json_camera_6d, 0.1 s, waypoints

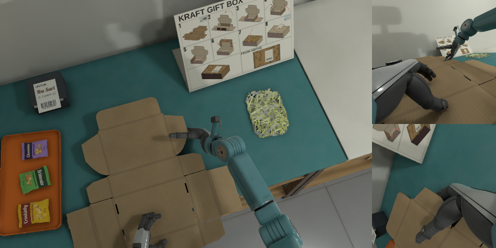R -27 31 1354, -96 -9 26, 27 -10 96, 96, tips 15 -12 123, 21 106 124, 4 107 126. L -82 332 1289, 50 -18 85, 26 96 5, 68, tips 16 -5 124, 21 -88 126, 4 -88 125. Base. Camera 1338, 0 -38 -93
{"right": {"position": [-0.027, 0.031, 1.354], "rotation": [0.060, -0.991, -0.121, 0.273, -0.100, 0.957], "gripper": 0.096, "thumb": [0.015, -0.012, 0.123], "index": [0.021, 0.106, 0.124], "middle": [0.004, 0.107, 0.126]}, "left": {"position": [-0.082, 0.332, 1.289], "rotation": [0.825, -0.200, -0.528, 0.265, 0.963, 0.048], "gripper": 0.068, "thumb": [0.016, -0.005, 0.124], "index": [0.021, -0.088, 0.126], "middle": [0.004, -0.088, 0.125]}, "base": [0.000, 0.000, 0.000]}

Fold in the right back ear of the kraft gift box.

{"right": {"position": [-0.027, 0.032, 1.353], "rotation": [0.059, -0.992, -0.112, 0.273, -0.092, 0.958], "gripper": 0.096, "thumb": [0.015, -0.012, 0.123], "index": [0.021, 0.106, 0.124], "middle": [0.003, 0.108, 0.125]}, "left": {"position": [-0.082, 0.332, 1.288], "rotation": [0.826, -0.199, -0.528, 0.264, 0.963, 0.050], "gripper": 0.069, "thumb": [0.013, -0.005, 0.124], "index": [0.021, -0.088, 0.126], "middle": [0.004, -0.089, 0.125]}, "base": [0.000, 0.000, 0.000]}
